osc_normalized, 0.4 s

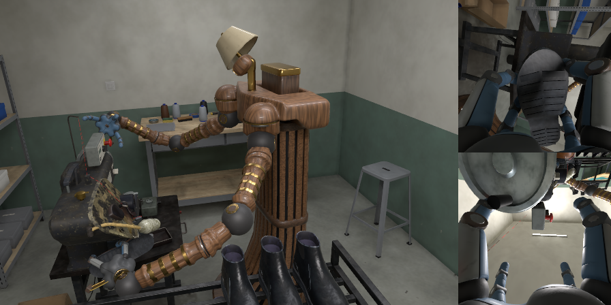R 761 -258 1293, 18 98 -1, -70 14 70, 195, tips 0 -107 180, 110 0 179, 0 110 179, -110 0 179. L 770 360 928, 23 -92 -32, 80 -1 60, 96, tips 0 78 178, 39 -7 178, 3 -38 178, -74 11 178. Base. Camera 634 1615 1823, -26 -90 -36, -96 29 -4

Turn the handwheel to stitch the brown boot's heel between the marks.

[-0.251, 0.023, -0.021, 0.000, 0.000, 0.000, -1.00, 0.000, -0.010, -0.007, 0.000, 0.000, 0.000, 0.000, 0.000, 0.000, 0.000, 0.000, 0.000, 0.004, 0.001, -0.007, 0.000, 0.000, 0.000, 0.17, 0.000, 0.000, 0.000, 0.000, 0.000, 0.000, -0.007, 0.000, 0.000, 0.000, 0.000, 0.000, 0.000, 0.000, 0.000]
